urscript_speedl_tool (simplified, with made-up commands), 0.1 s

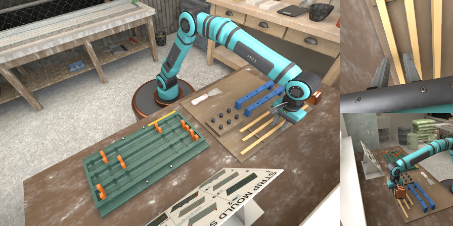R 427 655 482, 0 100 0, -54 0 84, 28. Base. Camera 695, -7 74 67, 100 9 0

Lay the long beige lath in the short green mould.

speedl(in_tool([0.000, 0.000, 0.000, 0.00, 0.00, 0.00]), a=5)
rq_move(191)
set_base([0.000, 0.000, 0.00])
